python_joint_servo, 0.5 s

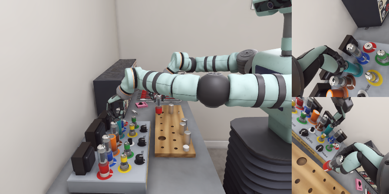R joints 75 52 -50 115 88 -113 107, 525 -124 182, 0 0 -100, 100 1 0, 23, tips 13 18 104, 18 54 106, 3 54 105. L joints 98 21 -76 44 93 -64 45, 699 -6 153, 0 0 -100, -94 34 0, 4, tips 13 -31 103, 18 -46 104, 3 -49 105. Torso joints 225. Base. Camera 538 685 494, 5 -94 -35, -100 -4 -3
right.servo_j([1.308, 0.914, -0.879, 2.014, 1.544, -1.976, 1.868])
right.gripper.move(0.023)
right.move_thumb(0.013, 0.018, 0.104)
right.move_index(0.018, 0.054, 0.106)
right.move_middle(0.003, 0.054, 0.105)
left.servo_j([1.712, 0.372, -1.321, 0.772, 1.626, -1.114, 0.791])
left.gripper.move(0.004)
left.move_thumb(0.013, -0.031, 0.103)
left.move_index(0.018, -0.046, 0.104)
left.move_middle(0.003, -0.049, 0.105)
torso.move(0.225)
base.move(0.000, 0.000, 0.000)

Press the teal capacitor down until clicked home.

right.servo_j([1.308, 0.912, -0.879, 2.010, 1.543, -1.975, 1.865])
right.gripper.move(0.008)
right.move_thumb(0.014, 0.027, 0.103)
right.move_index(0.018, 0.046, 0.104)
right.move_middle(0.004, 0.052, 0.104)
left.servo_j([1.683, 0.358, -1.327, 0.762, 1.598, -1.080, 0.784])
left.gripper.move(0.000)
left.move_thumb(0.012, -0.030, 0.105)
left.move_index(0.018, -0.049, 0.105)
left.move_middle(0.003, -0.049, 0.106)
